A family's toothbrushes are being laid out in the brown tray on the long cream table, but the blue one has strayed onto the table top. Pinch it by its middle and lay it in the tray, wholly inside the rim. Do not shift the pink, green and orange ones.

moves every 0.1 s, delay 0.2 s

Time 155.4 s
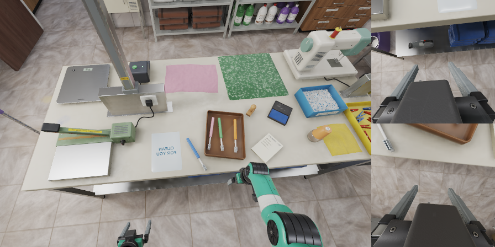C562 R568717283500600500600500509080e564612239 L454716241496588548600500509080e461629160

hold
B500499504
B501498515
B503496529
B504494543
B505492555
B506491565
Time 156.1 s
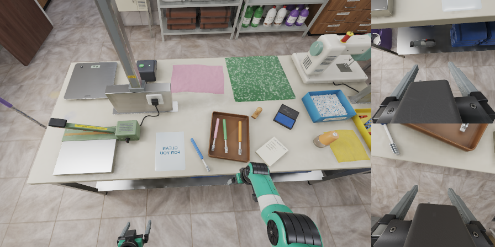C563 R559718280500600500599500513080e557613236 L447717234494588548599500512080e457630153

B507491571
B507490574
B506490574
B506491570
B506492564
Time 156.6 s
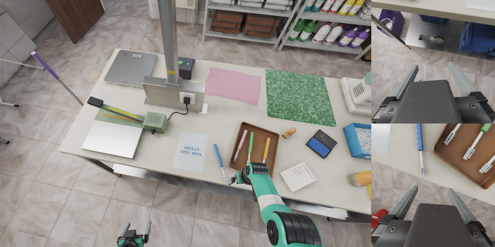C562 R559719286500600500599500514080e557615243 L448719238493588548599500514080e459632158

B505492555
B504494544
B503496530
B502498516
hold
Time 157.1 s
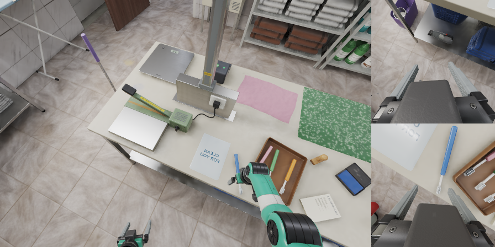C562 R562717284500600500599500511080e559613241 L449716240495588548599500511080e458630159

hold
R500500501501500500495 B500500500
R501501505504501501500
R503502510507502501490
R505501516512503502500
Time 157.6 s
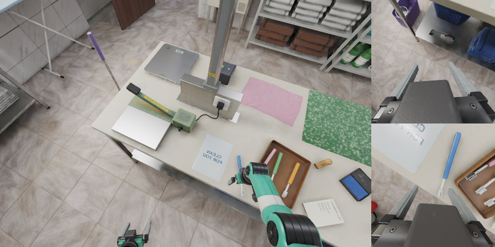C562 R564717283500600502600500509079e560614238 L450716241496588548600500509080e457630160

R507498520516503502495
R508493518519503502500
R509488517520503501495
R509483514520503501500
R509478512519503501495
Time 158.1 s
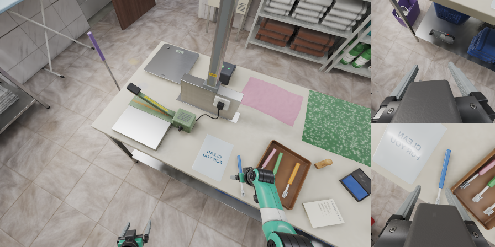C562 R567715291498597525600501504060e560623224 L450716241496588548600500509080e457630160

R509472508519503501500
R509467505520503500495
R508462501520503499500
R507458499519503499495
R506458497517502499500
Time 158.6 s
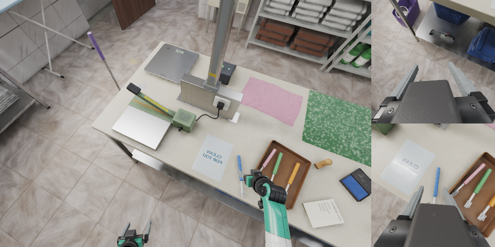C562 R571704294499586551600501500050e559629209 L450716241496588548600500509080e457630160

R505463496515502499495
R504472497511502499500
R502481498507501499500
R501489499
R500496499502500500500
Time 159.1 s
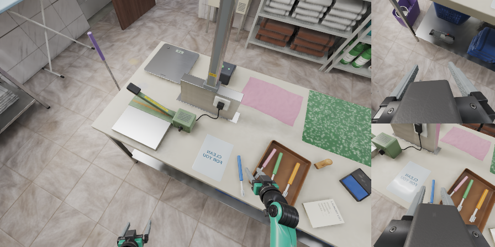C562 R573688293502572569600500497040e556632193 L450716241496588548600500509080e457630160

hold
hold
hold
R500502500 L500502500
R500506500e500506501 L500506500e500506500
R500513500e500514501 L500513500e500513500
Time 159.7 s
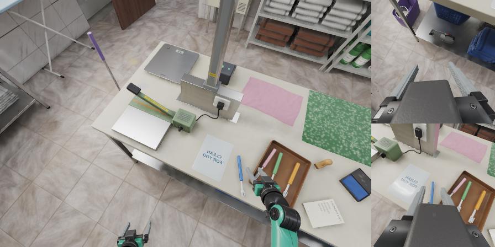C562 R573686292502570571600500497040e555632191 L450716241496588548600500509080e457630160

R500520500e500521501 L500520500e500521500
R500526500e500524501 L500527500e500524501
R500530500e500525501 L500531500e500526503
R500529500e500525501 L500529500e500525502
R500526500e500524501 L500525500e500525500
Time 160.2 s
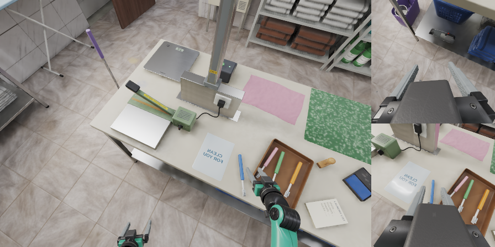C562 R568689292502571571600500497040e550636190 L444720241496588548600500508080e451633160

R500524500e500524501 L500524500e500524500
R500524500e500524501 L500524500e500524500
R500524500e500524501 L500524500e500524500
R500524500e500524501 L500523500e500524500
R500523500e500524500 L500523500e500524499
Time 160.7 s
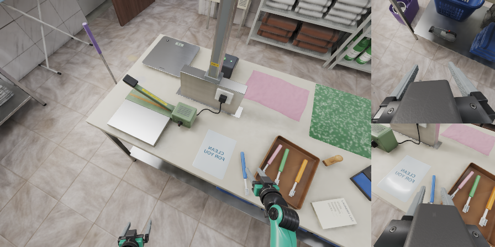C562 R572689296502571571600500497040e553634195 L448720245496588548600500508080e455631165

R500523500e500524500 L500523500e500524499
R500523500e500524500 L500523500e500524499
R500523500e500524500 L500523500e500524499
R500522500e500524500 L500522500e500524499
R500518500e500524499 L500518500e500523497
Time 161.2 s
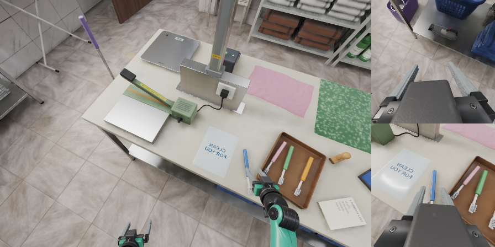C562 R573688293503571571600500496040e554632191 L449718242496588548600500508080e456630161

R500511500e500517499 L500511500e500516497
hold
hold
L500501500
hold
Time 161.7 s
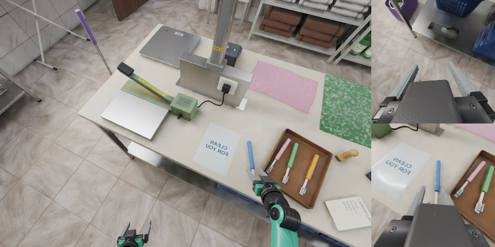C562 R573683293502571571600500498040e556630191 L450714240495588548600500510080e458627159

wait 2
R506500509500501500500
R511499518
R512498520500502500500
R508499515
R504500507
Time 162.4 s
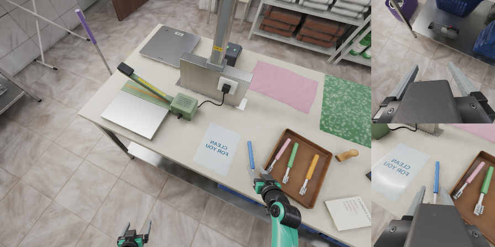C562 R575683296502570571600500497040e557630194 L450714240495588548600500510080e458627159

hold
hold
hold
R500500500500500500488
hold
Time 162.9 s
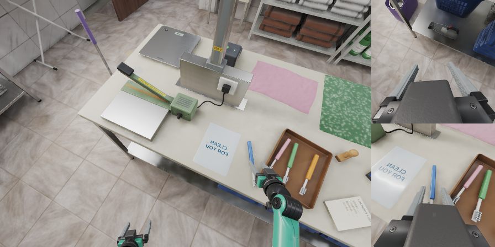C562 R577683300503571571600500496040e558629198 L450714240495588548600500510080e458627159

hold
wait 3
R500505504499500500500
R501513510497500500500
R501521515496500500500
R502526516496500500500
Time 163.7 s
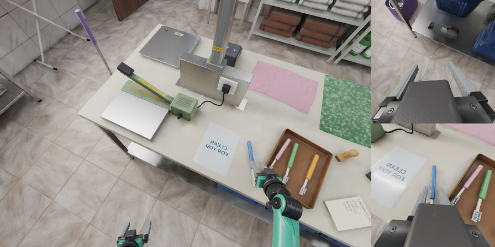C562 R577683300503571570600500496028e558629199 L450714240495588548600500510080e458627159

R501524512
R501518506498500500500
R500511502
R500506500
hold
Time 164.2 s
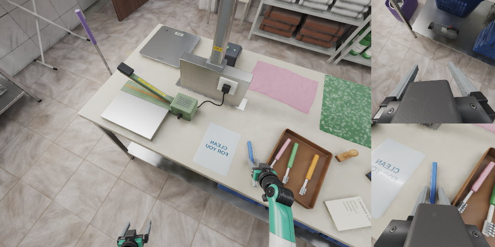C562 R578694306503574567600500496028e561627209 L450714240495588548600500510080e458627159

hold
R500502500500500500472
hold
hold
hold
hold
